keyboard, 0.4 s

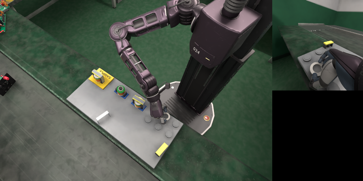R 145 837 317, 54 84 -6, -12 0 -99, 22, tips 13 15 91, 14 62 92, 5 37 57, -8 34 51, -18 33 47. Base. Camera 1617, 0 87 48, 100 0 0

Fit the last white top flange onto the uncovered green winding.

> a11 r46 w6 i1 e3 x15 ring 0 1 -1 little 0 1 -1
